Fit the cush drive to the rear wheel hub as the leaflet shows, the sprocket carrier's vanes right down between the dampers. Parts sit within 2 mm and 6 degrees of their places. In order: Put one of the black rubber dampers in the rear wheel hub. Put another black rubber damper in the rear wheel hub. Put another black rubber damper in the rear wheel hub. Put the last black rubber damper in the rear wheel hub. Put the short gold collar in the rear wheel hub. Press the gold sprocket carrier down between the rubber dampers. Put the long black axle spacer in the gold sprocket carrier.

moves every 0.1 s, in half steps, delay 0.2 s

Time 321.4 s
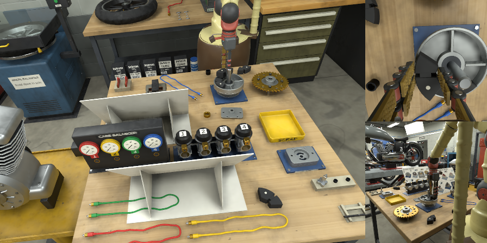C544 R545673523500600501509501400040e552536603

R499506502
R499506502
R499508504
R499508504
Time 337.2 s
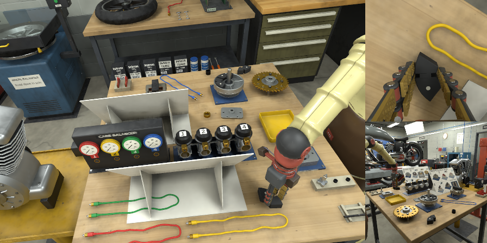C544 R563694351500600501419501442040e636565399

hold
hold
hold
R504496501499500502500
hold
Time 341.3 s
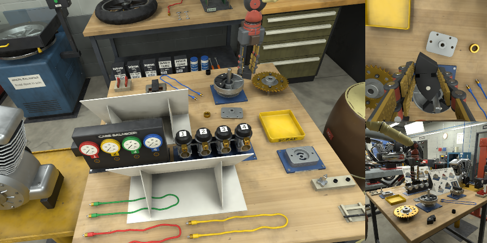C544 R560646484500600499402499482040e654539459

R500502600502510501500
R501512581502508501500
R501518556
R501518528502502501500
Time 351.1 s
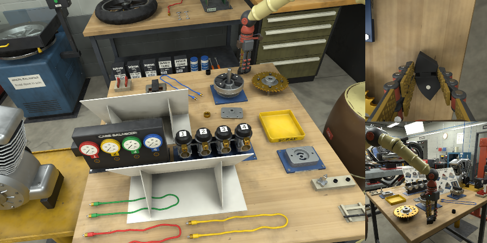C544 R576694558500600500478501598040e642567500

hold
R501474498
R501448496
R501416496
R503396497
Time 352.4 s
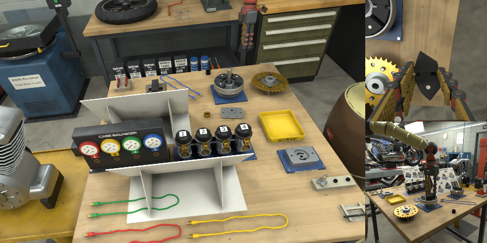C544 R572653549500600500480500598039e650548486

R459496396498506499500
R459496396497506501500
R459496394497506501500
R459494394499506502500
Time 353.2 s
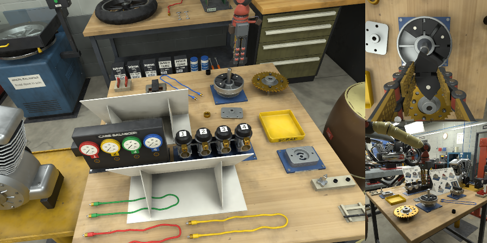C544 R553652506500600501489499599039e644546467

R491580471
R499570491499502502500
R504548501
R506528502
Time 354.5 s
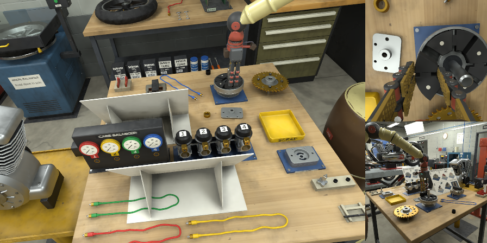C544 R549672496500600500492499600039e637553467

R502506501
R503508499
R503508499
R503508499
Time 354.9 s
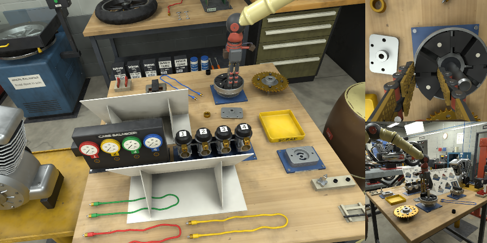C544 R548674497500600500492500600039e636554467

R503508499
R503508499
R503506499
R503506499
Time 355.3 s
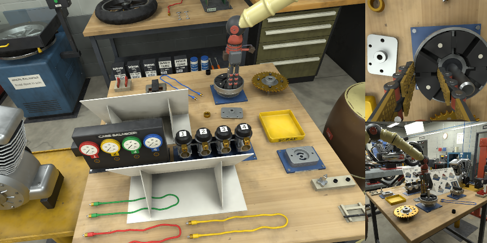C544 R548677497500600500492500600039e635555468

R503506499
R503504499
R503500499502500501500
hold
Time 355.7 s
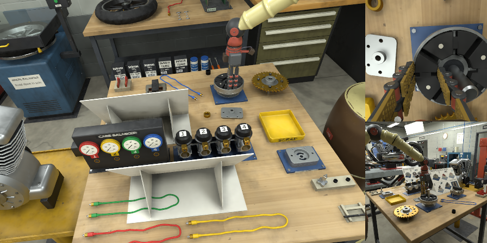C544 R548679497500600500492500600039e635555468

hold
R503496499500500500514
R503496499500500500504
hold
hold
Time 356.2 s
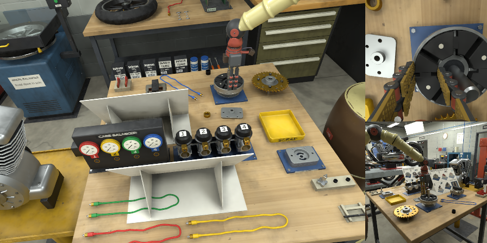C544 R548679497500600501492499600039e635555468

hold
hold
R501494498
R501474498
R501450496
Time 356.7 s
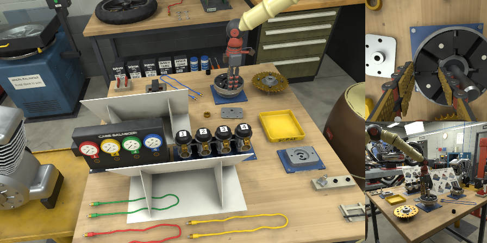C544 R548679497500600501492499600044e635555467

R503418492
R499400485
R477400468
R454422450499500497500
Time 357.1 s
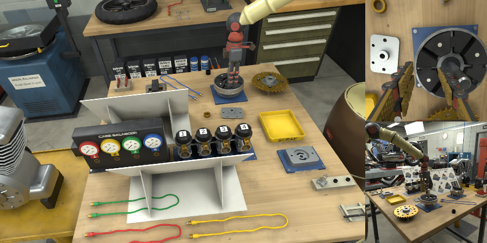C544 R548667496499600501492499600044e640550465

R430458434
R418486426
R417506423498500499500
R420516427
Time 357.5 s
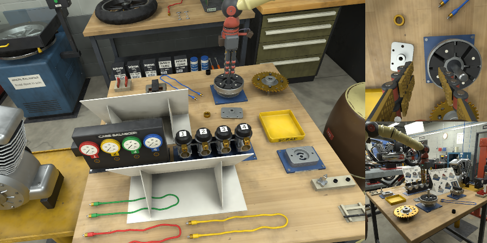C544 R537653485500600501492499600044e633553460

R430540434
R441566445
R462592463
R479600482
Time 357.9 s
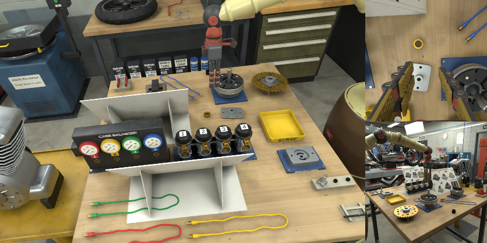C544 R520660471501600501492499600044e619565456

R494592494
R501576498
R504554501
R504532501
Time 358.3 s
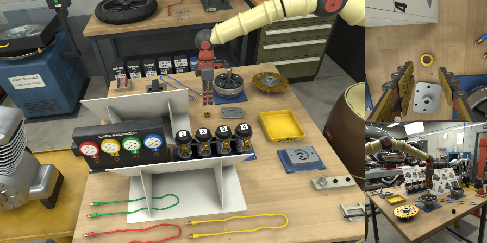C544 R515679467501600501492499600044e614574455

R504512501
hold
hold
hold
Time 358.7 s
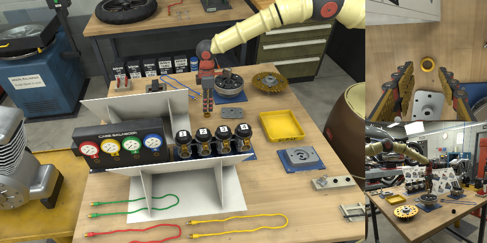C544 R516686467500600500492500600044e613575455

hold
hold
R501496503
R503496503
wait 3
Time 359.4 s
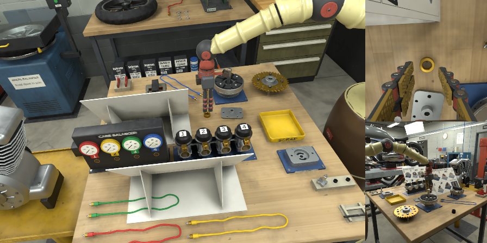C544 R516686467500600500492500600044e613575455

R501516503500500500506
R501536504
R501548504
R501542503
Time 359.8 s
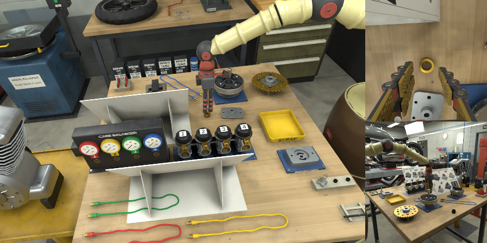C544 R516690467501600500492500600044e612578456

R502530501
R504518501
R504506501
hold
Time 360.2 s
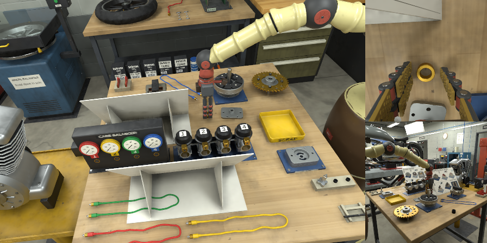C544 R515697468501600500492500600050e610581456

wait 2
R502496501500500500460
R502496501500500500460
R502496501499500502460
hold
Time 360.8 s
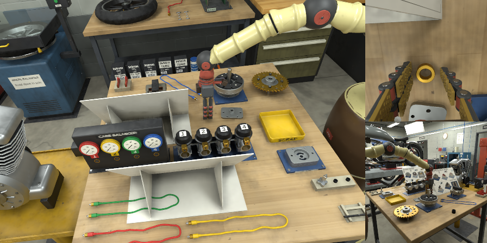C544 R515698468500600500492500600050e610582456

R504496501500500500460
R504498501500500500463
hold
hold
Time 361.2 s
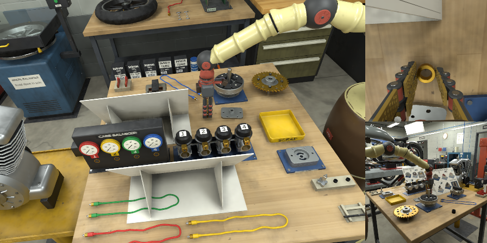C544 R515698468500600500492500600033e610581456

hold
hold
hold
hold
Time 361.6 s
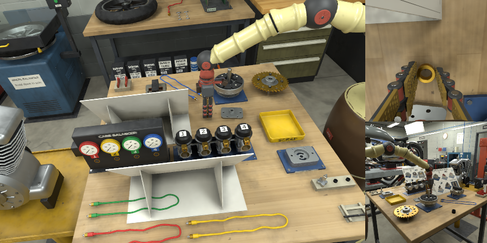C544 R515698468500600500492500600032e610581456

R503478499
R503454499
R502422501
R504402501
R504390501
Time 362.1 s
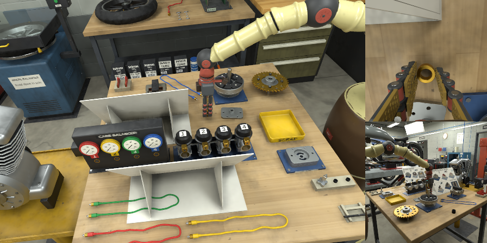C544 R515692468500600500492500600032e612577456

R504392501
R508396507499500497500
R513398517
R530416541
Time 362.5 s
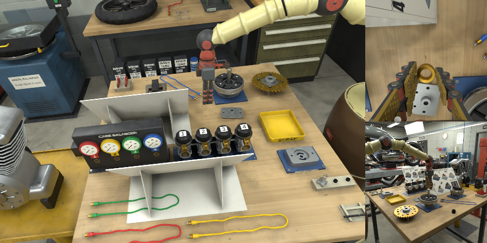C544 R516671468499600500492500600032e617568455

R547436564
R561464579
R563484584
R565496585
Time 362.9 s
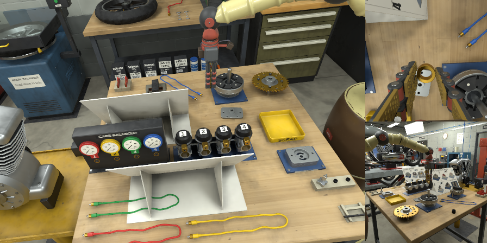C544 R523655477500600500492500600032e625559460

R563498584
R562496582503500499500
R561496579
R552498568
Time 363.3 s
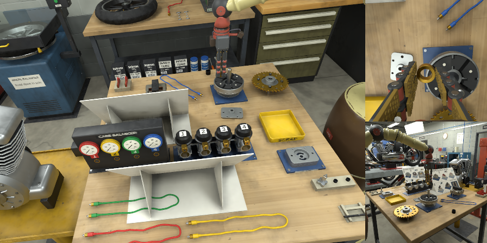C544 R536655495500600499492501600032e634553467

R542500553
R526504533
R515506516
hold
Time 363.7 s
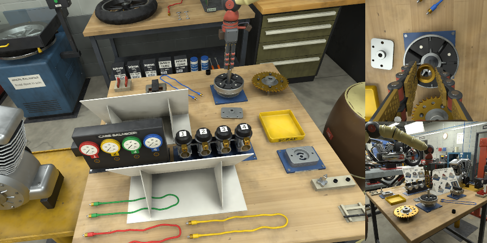C544 R546655509500600500492500600032e638551471

R505500498
R503496497
hold
hold
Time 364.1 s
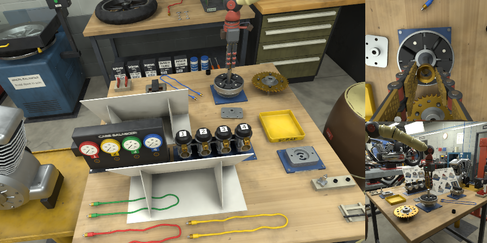C544 R547657510500600500492500600032e639551472

hold
R503496497
R504496495
hold
R501496496
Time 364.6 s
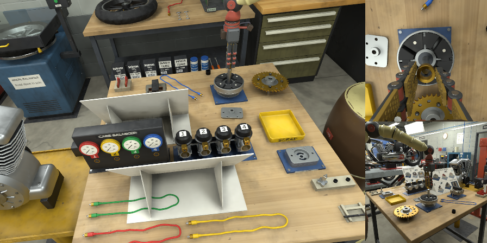C544 R547656510500600500492500600032e639551472

hold
hold
R503504499
R504510499
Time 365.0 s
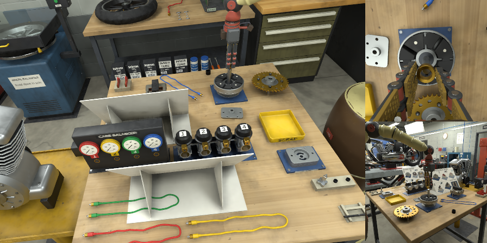C544 R547656510500600500492500600032e639551472

R504514499
R503514499
R503518499
R503520499
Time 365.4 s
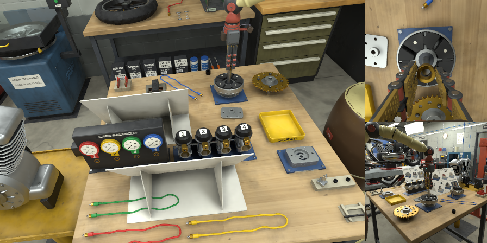C544 R547659510501600500492500600032e638552472

R503520499
R503520497
R503522497
R503522499
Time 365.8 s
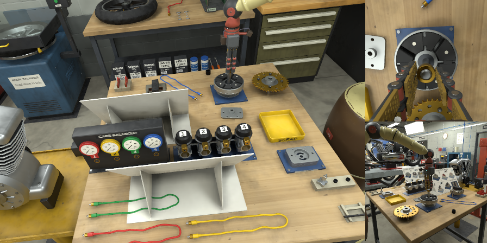C544 R547664510501600500492500600032e637554473

R503522499
R503520499
R503520497
R503522497
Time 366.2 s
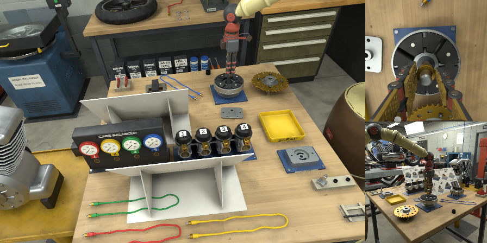C544 R547670510500600500492500600032e635556473

R503522499
R503520499
R503516499
R503510499
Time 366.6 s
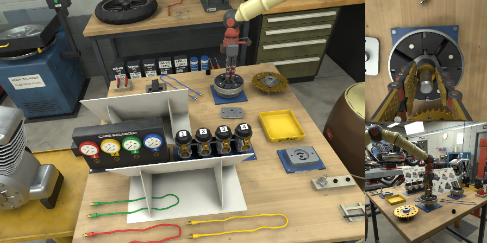C544 R547675510500600500492500600032e634558474

hold
hold
R503496497
hold
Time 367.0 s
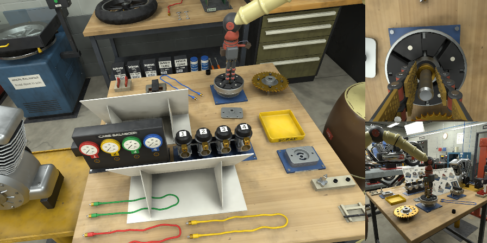C544 R547678510500600500492500600032e633558474

R503496499500500500537
hold
hold
hold
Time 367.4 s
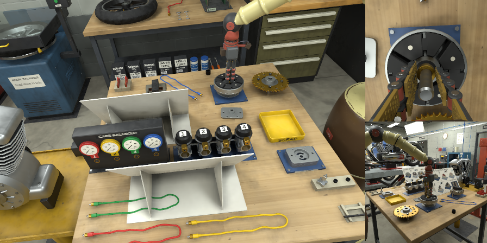C544 R547678510500600500492500600032e633558474

hold
hold
hold
hold
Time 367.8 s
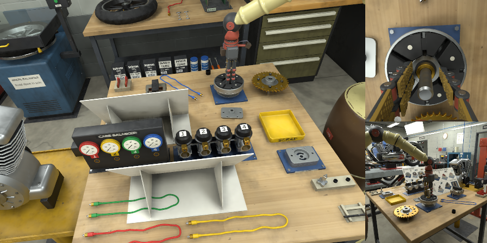C544 R547677510500600500492500600055e633558474

hold
hold
R503492497
R503474497
R503448497
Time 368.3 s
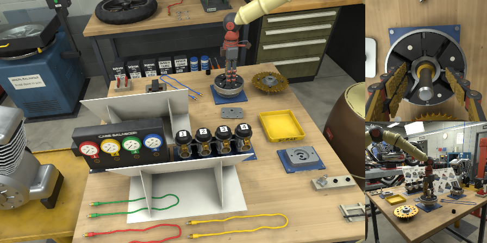C544 R547677510500600500492500600069e633558474

R507418498500498500500
R519402500500494500500
R549410507500488500500
R583436511501482498500
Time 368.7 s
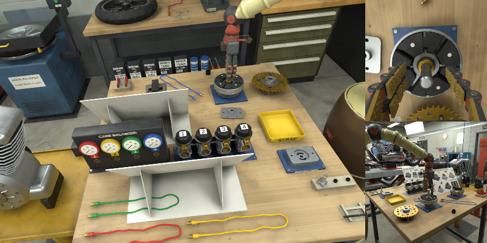C544 R548666510500600500491500600069e639552472

R605466514501478498500
R613486517500476500500
R615498516498476499500
R615500516499476497500
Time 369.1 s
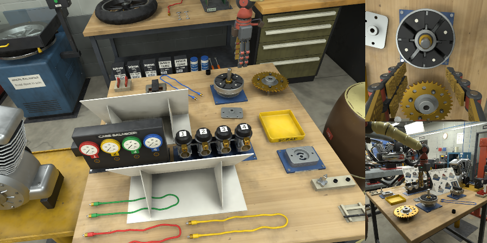C544 R565654512500600501477499597069e654541470

R613508517501478498500
R611520516501478498500
R597544514501478498500
R579564511501480498500
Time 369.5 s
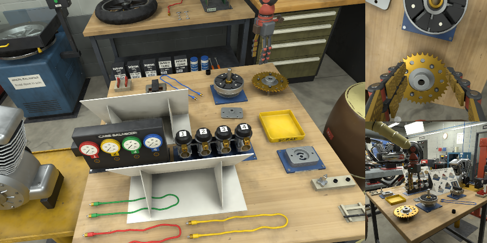C544 R589656516499600500461500592069e669535467

R553576506501488498500
R528570504
R513550500
R506528500
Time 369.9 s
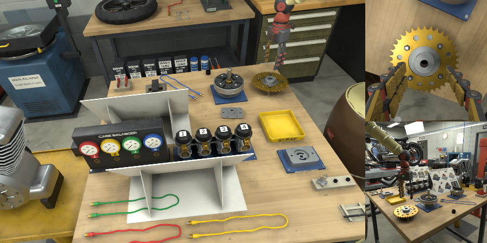C544 R603670518500600499451500587069e670537470

R505510498
hold
hold
hold
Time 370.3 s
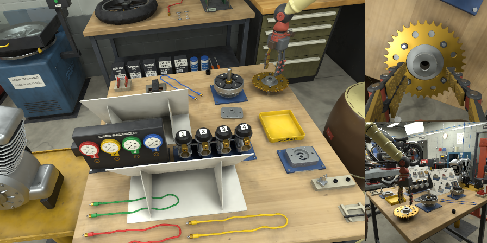C544 R604676518500600500451500587069e669539471

R501498498
hold
hold
R501496498
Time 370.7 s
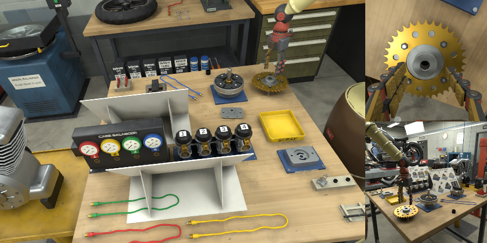C544 R604676518500600500451500587069e668539471

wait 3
R503518497
R504538495
R505548493
R501544496
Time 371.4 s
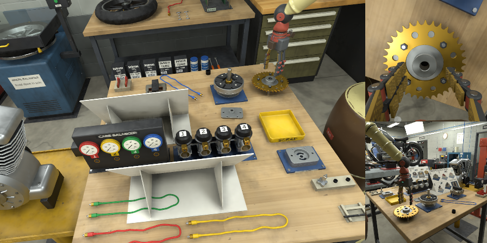C544 R604679518500600500451500587069e667540472

R503534497
R503520497
R503506497
hold
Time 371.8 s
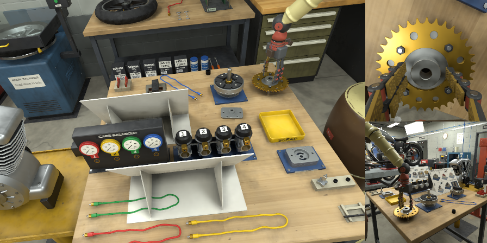C544 R604688518500600500451500587069e663543475

hold
hold
R501498498500498500460
R501498498500498500460
R503496499500500500460
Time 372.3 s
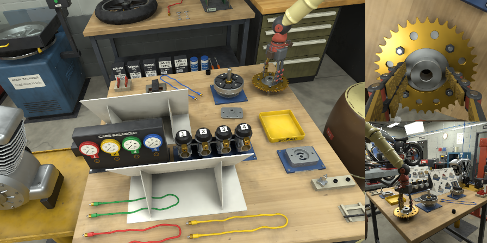C544 R604688518500600500451500587069e663543475

R503496497
R503496497502500501460
R501498498502500501460
R501496498500500500460
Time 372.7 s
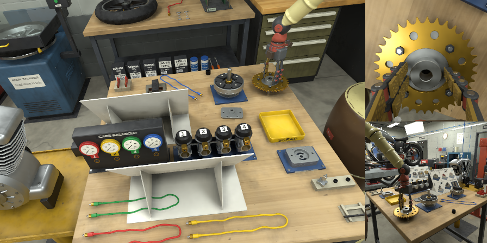C544 R604688518500600500450500587056e663543475

R503496499500500500490
R503496499500500500490
R503496499500500500490
hold
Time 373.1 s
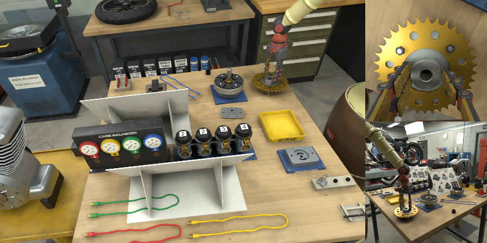C544 R604688518500600500450500587052e663543475

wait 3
R501474498
R501448498
R500410500
R503380497
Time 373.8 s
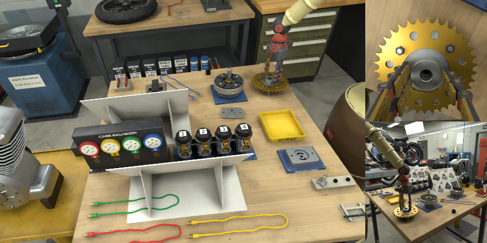C544 R604687518500600500450500587052e665542473

R501368496
R497372497
R478382496500504500500
R455392495500506500500
